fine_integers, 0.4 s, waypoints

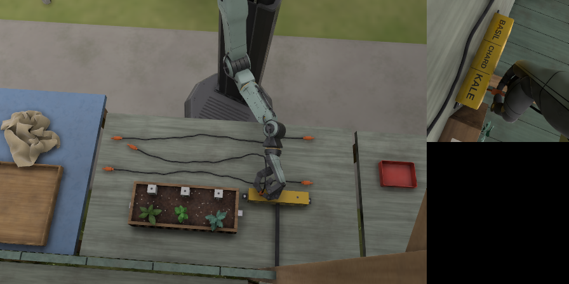R 588 398 87, 91 -26 -32, 28 96 3, 2, tips 22 41 127, 24 69 130, 8 54 76, -14 52 68. Base. Camera 925 370 1457, -31 -16 -94, -46 89 0
58792,39789,8747,2910,18791,-1723,163,2223,4091,12729,2443,6899,13015,805,5430,7576,-1404,5164,6764,0,0,0

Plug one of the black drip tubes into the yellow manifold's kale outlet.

58851,39673,9292,2891,18808,-1776,0,2523,5473,12100,2746,5503,12277,807,5428,7586,-1403,5162,6776,1,0,5
